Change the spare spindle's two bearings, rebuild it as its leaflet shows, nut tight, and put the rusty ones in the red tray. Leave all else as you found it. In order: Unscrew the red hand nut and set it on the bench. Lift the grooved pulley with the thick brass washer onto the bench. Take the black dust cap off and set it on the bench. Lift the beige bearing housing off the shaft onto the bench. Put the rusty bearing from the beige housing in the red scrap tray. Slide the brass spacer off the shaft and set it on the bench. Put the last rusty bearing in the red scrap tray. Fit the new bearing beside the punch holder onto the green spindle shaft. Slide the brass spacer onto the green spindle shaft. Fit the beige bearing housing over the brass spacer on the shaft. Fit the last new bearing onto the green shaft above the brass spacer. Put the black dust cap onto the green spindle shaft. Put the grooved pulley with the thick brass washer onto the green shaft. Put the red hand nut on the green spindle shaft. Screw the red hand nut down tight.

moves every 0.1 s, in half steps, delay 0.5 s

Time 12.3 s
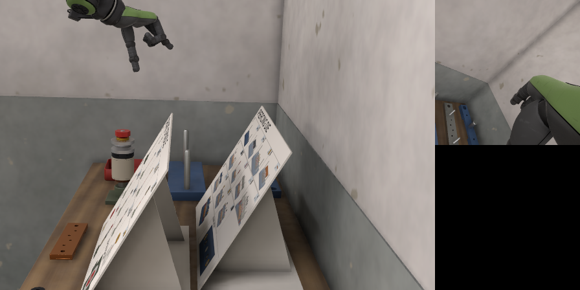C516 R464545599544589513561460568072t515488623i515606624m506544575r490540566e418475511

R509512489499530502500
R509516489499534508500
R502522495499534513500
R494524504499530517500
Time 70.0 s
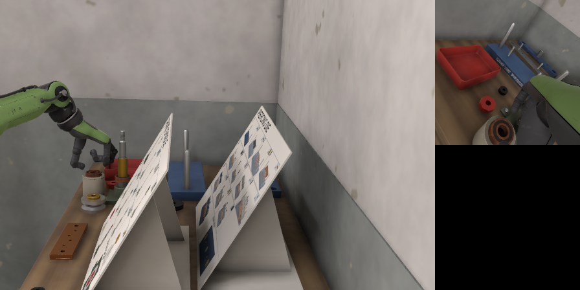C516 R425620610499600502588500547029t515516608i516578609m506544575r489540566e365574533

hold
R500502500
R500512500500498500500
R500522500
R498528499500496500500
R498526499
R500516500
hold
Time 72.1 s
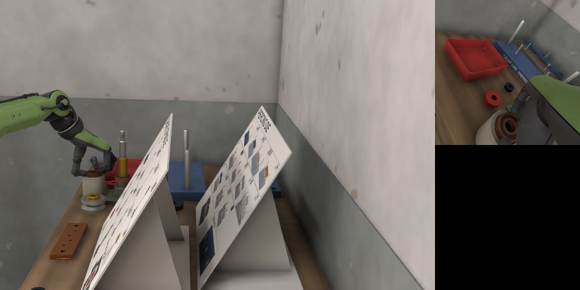C516 R424625610500600500586500551023t516520606i517573607m506544573r490540564e364574534

Ri500494499m500500497
Rm500500497r500501498
Rm500500497
R500498500m500501498r499501499
R500486500
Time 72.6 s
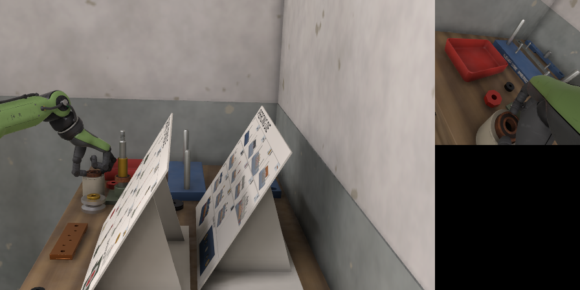C516 R424626610500600500586500551021t517522606i517571607m506544568r490540560e364574534

R501472503500502500500
R507466514500504500500
R512472527500502500500
R521488546500496500500
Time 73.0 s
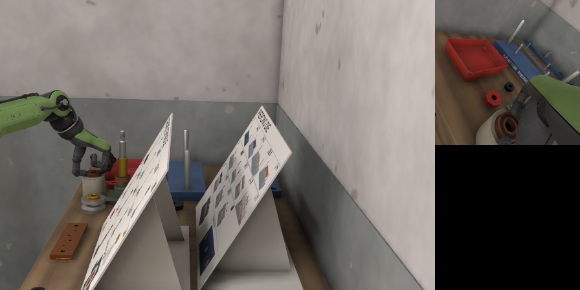C516 R424625610500600500586500551021t516522606i517571607m506544564r490542557e364574534

R527506562500492500500
R538516582500490500500
R544520594500488500500
R547520602500486500500
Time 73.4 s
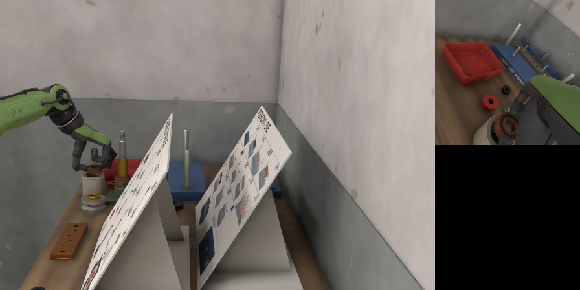C516 R425621611500600500587500549021t516522606i517571607m506545563r489542556e365574535

R547520602500486500500
R544516594501488498500
R537514580501490498500
R527512558501494498500
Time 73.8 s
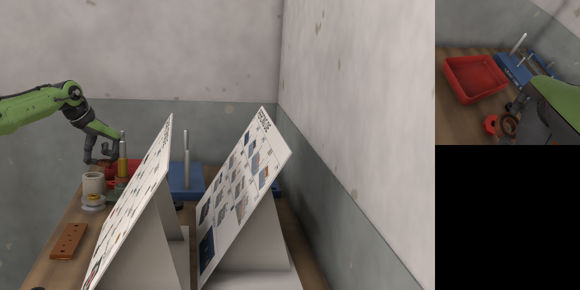C516 R431621623500600500585500553021t516522606i517571607m506545563r489542557e369575548

R519508537501496498500
R510502517
hold
R500500500500500500500
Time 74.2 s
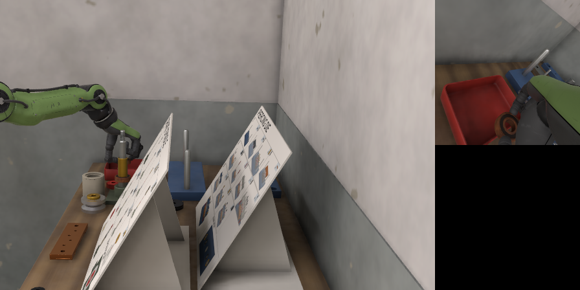C516 R440625643500600500580500561021t516522606i517571607m506545563r489542557e376570570

hold
hold
hold
hold
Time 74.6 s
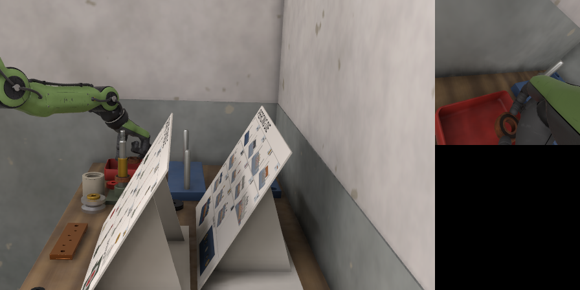C516 R444627652500600500577500564021t516522606i517571607m506545563r489542557e380564580

R498510499
R497524501
R499536502500498500500
R499540502
R500536500500498500500
R500524500
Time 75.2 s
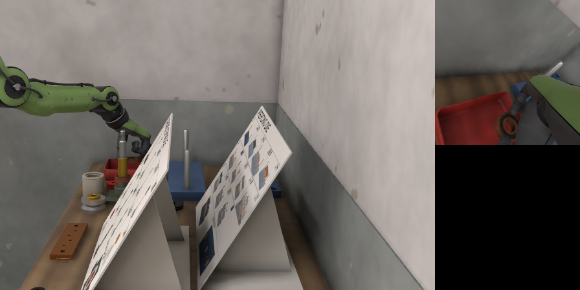C516 R444627652500600500577500564021t516522606i517571607m506545563r489542557e381564580

R500510500
hold
hold
hold
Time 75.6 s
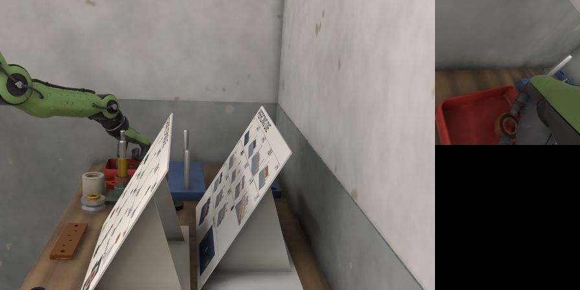C516 R444634653500600500576500564021t516522606i517571607m506545563r489542557e381563583

hold
hold
R502500501
hold
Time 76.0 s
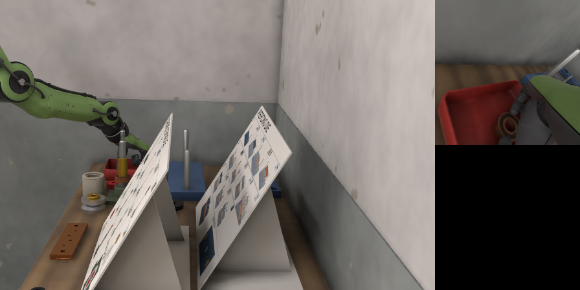C516 R444637653500600500576500565021t516522606i517571607m506545563r489542557e382562584

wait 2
Rt500503500i501497499
Rt499500500i500499500
Rt500498500i500502500
Rt500497500i500503500
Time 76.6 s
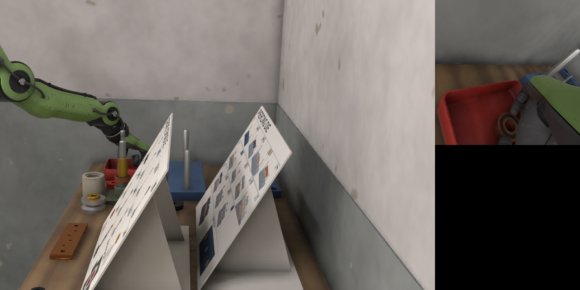C516 R444637653500600500576500565021t516522606i517571607m506545563r489542557e382562584

Rt498496500i499504500
Rt499497500m500500501
Rt500498500m500499505r500499504
Ri500501500m500499506r500499505
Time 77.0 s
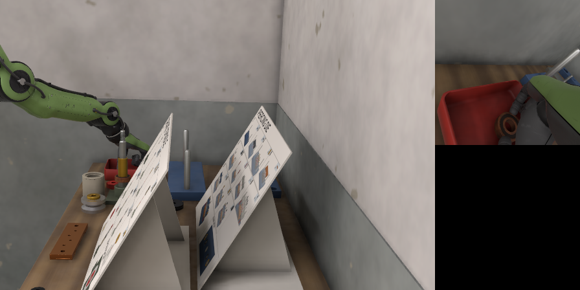C516 R444637653500600500576500565021t516522607i517572608m506545563r489542557e382562584

Ri500501500r500499505
Rm500500502
R500492500
R500478500
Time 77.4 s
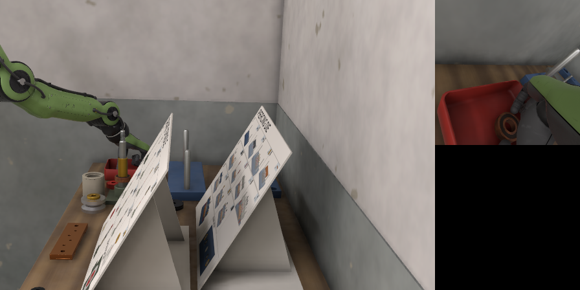C516 R444637653500600500576500565028t515517607i516576608m506545564r489542557e382562584

R501458498500502500500m500500502r501500501
R499434497500504500500m500500503r501499502
R499418487502510501500m500500503r500499503
R500414470505520504500m500500502
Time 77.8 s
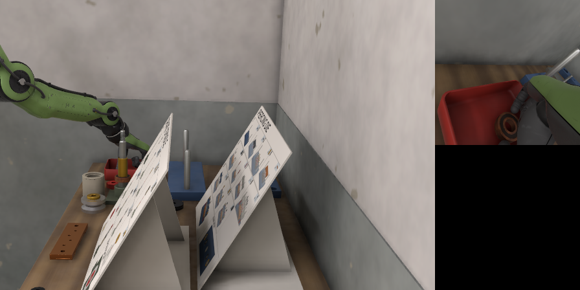C516 R444637653500600500576500565028t516517607i516576608m506544569r489541562e382562584

R501424452508528506500m500500502
R501438444510532507500
R501454439510534507500
R502458437510534507500
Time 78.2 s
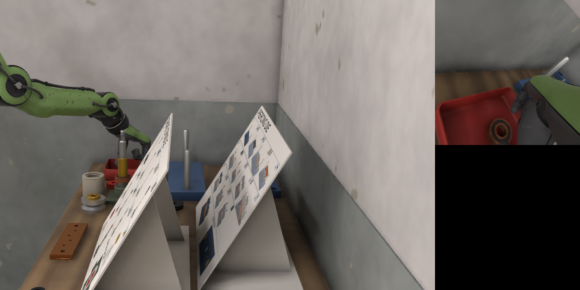C516 R445629652500600500577500564028t516517607i516577608m506544571r490541563e381564581

R501460439511534505500
R498460440511534505500
R498462440511534505500
R500462441510534502500
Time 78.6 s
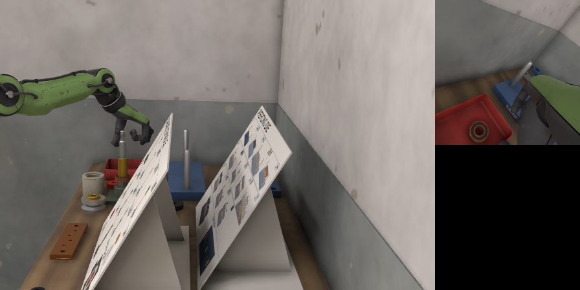C516 R444613644498600506587499549028t516517607i516577608m506544574r490540566e380568570

R500462441510534502500
R499462443511534500500
R499462443511534500500
R499462443511534500500
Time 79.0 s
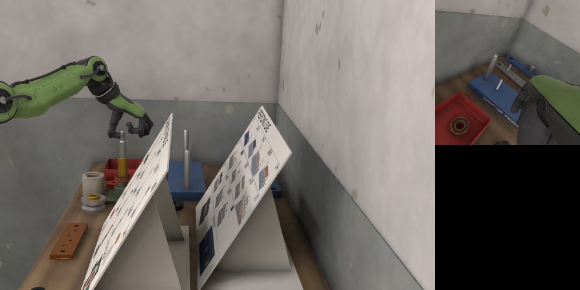C516 R444605632497599515596499527028t516517607i516577608m506544574r490540566e380570558

R497462444511534500500
R498464445512534499500
R500468452509530500500
R499476462505524498500
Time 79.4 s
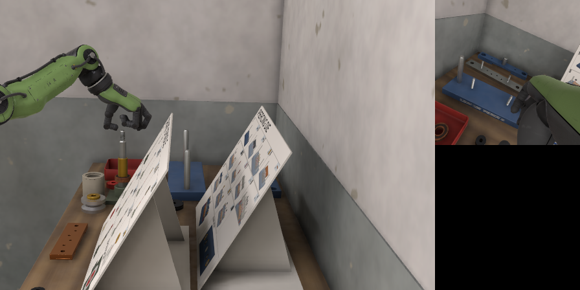C516 R444597620500597523600500502028t516517607i516577608m506544574r490540566e382569546

R499484478503514499500
hold
R500498500500502500500
hold
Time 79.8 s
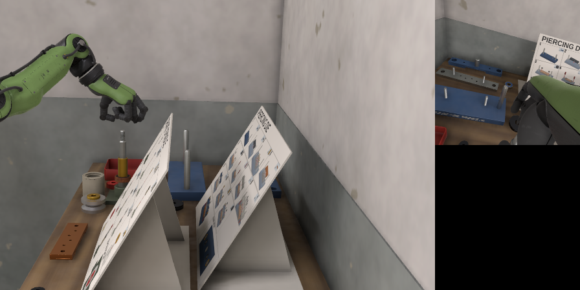C516 R444589609507595531598500478028t516517607i516577608m506544574r490540566e385566535

hold
Rt501500501i500501502
Rt502496508i499507510
Rt503487515i498517516
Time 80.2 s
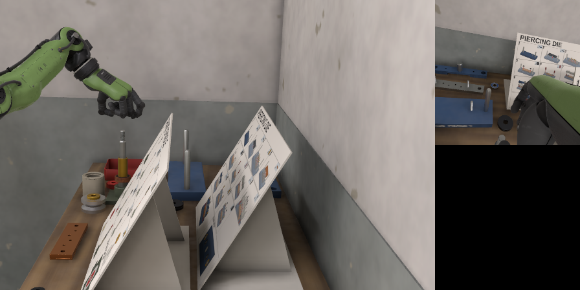C516 R444585603512594532594500467028t516517607i516577608m506544574r490540566e387564531

Rt498477514i499522512
Rt500477507i501515505
Rt499486502i501510500
R498500499t499494499
hold
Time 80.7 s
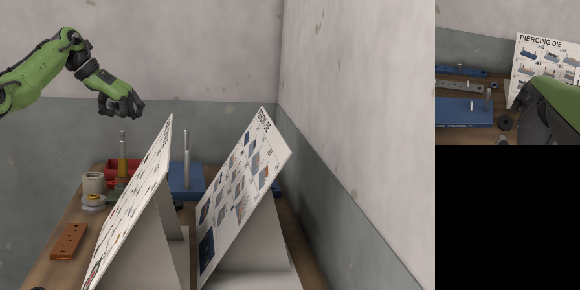C516 R444585603512594532594500466031t517516610i516580612m506544574r490540566e387564531

hold
hold
hold
R500512500500498500500t499514502i500487502
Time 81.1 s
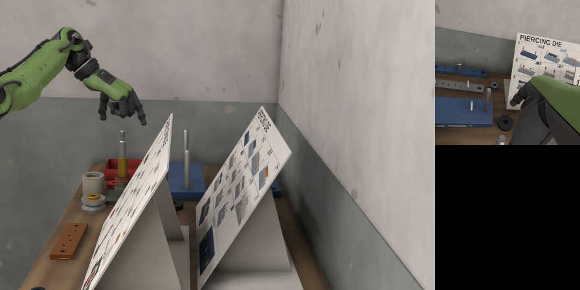C516 R444585603512594532594500467068t517490623i515603624m506544574r490540566e387564531

R500526500500494500500t499518502i500483502
R500540500500492500500t500516501i500485501
R500544500500490500500t500511500i500489500
R500548500500488500500t500512500i500489500
R500548500500488500500t500514500i500489500
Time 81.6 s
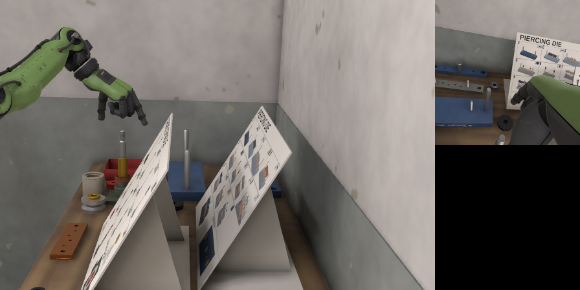C516 R444585603512594532594500467071t516489623i515605624m506544574r490540566e387564531

R500548500500488500500t500511500i500489500
R500548500500490500500t501510498i501489498m500500499r500500499
R500548500500490500500t500499500i500497500m499500500r500500501
R500544500501490498500t500505499i500492499m500500499r501500500
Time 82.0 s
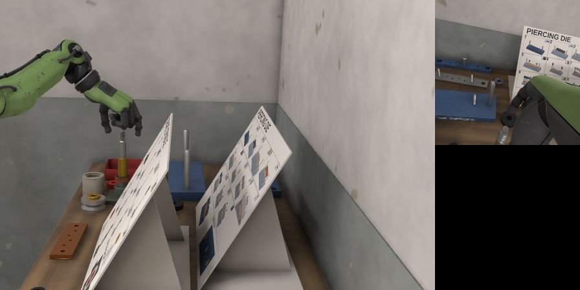C516 R444593603509594533596500473040t515509625i515584626m506544574r490540566e384565529

R500536500501492498500t502521495i503478494m500500497r500501498
R500526500500494500500t500504499i500496499m500500501r500501500
Rt499493502i498510502m500500502r500500501
R499510497t499491502i498511502
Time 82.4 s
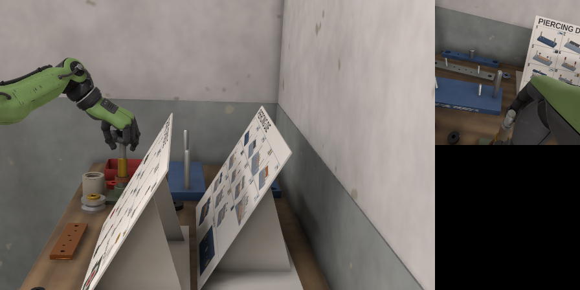C516 R444604603506594533598500480018t515523624i516570625m506544574r490540565e381566527

Rt499494501
Rt500499500i500501500
Ri500499500
hold
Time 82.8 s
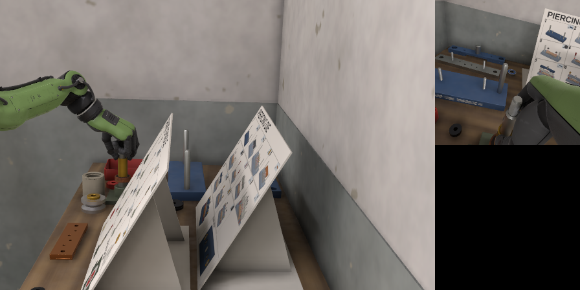C516 R444610603505594534599500486011t516528623i516564624m506543573r490541565e379567526

Ri500499500
R499498502
R499498502
hold
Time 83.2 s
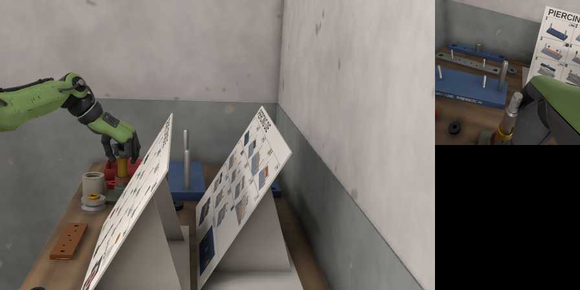C516 R444611603505594534599500486021t515522625i515573626m506543574r490540566e378567526

hold
Rt500509500i500491500
Rt500512500i500488500
Rt500512500i501488500
Rt500503499i500496499m500500499
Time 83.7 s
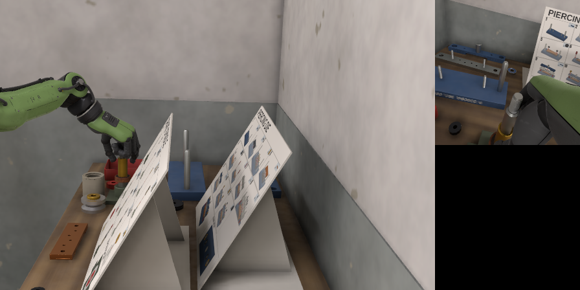C516 R444610603505594534599500486020t515522624i515572626m506543574r490540566e378567526

Rt501508497i502491497m500500497r500500498
Rt501512496i502487495r500500497
Rt501512496m500500497r500500497
Rt502515496i502486496m500500497r500500497
Rm500500497r500500497
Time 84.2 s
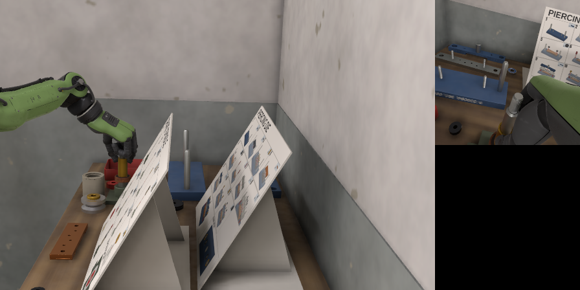C516 R444610603505594534599500486009t515530625i515564627m506543574r490540566e378567526

Rt501514496m500500497r500500497
hold
Rm500500497r500501497
R500492500500502500500
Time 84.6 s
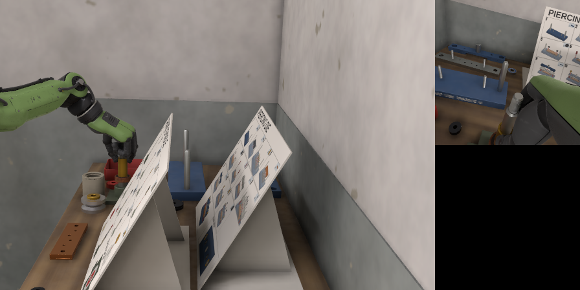C516 R444610603505594534599500486008t515530624i515563625m506544571r490540563e378567526

R500478500500504500500t502514496m500500497r500501498
R499456502500510500500
R497432501500514500500m500501498r500501499
R497412501500520500500
